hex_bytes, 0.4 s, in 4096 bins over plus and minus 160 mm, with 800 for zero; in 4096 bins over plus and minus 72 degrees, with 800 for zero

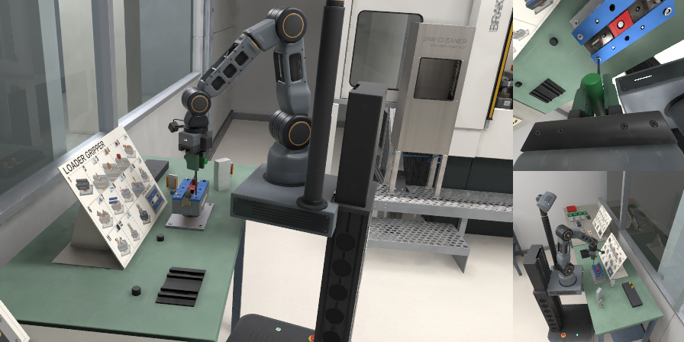R -151 452 1254, 1 100 0, 50 0 87, 17. Base. Camera 1516, 2 34 94, 100 -6 0

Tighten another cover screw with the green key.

7EF8178027FC7FFDA8FFF800800800
